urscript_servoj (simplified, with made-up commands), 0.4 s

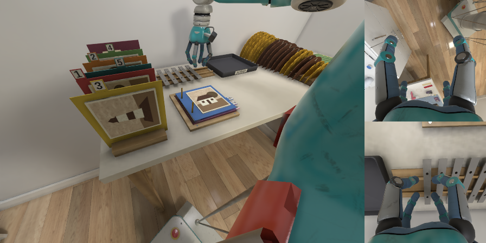R joints 37 63 -33 76 72 -89 -9, 477 -495 43, -1 3 -100, 93 36 0, 40, tips 0 -26 123, 27 0 123, 0 27 123, -27 0 123. L joints 81 105 -58 110 -67 103 -62, 344 467 346, 0 1 -100, 0 -100 -1, 126, tips 0 73 123, 73 0 123, 0 -73 123, -73 0 123. Torso joints 475. Base. Head -45 46. Camera 133 -57 247, 49 -49 -72, -71 -71 0
right: servoj([0.6433, 1.0937, -0.5697, 1.3285, 1.2578, -1.5587, -0.1644])
right: rq_move(175)
right: set_thumb([0.000, -0.026, 0.123])
right: set_index([0.027, 0.000, 0.123])
right: set_middle([0.000, 0.027, 0.123])
right: set_ring([-0.027, 0.000, 0.123])
left: servoj([1.4064, 1.8295, -1.0186, 1.9121, -1.1728, 1.7984, -1.0828])
left: rq_move(0)
left: set_thumb([0.000, 0.073, 0.123])
left: set_index([0.073, 0.000, 0.123])
left: set_middle([0.000, -0.073, 0.123])
left: set_ring([-0.073, 0.000, 0.123])
set_torso([0.475])
set_base([0.000, 0.000, 0.0000])
set_head([-0.7862, 0.8015])

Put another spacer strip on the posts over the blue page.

right: servoj([0.6445, 1.0799, -0.5859, 1.3250, 1.2250, -1.5349, -0.1782])
right: set_thumb([0.000, -0.027, 0.123])
right: set_middle([0.000, 0.027, 0.124])
set_base([0.000, 0.000, 0.0001])
set_head([-0.7842, 0.8009])
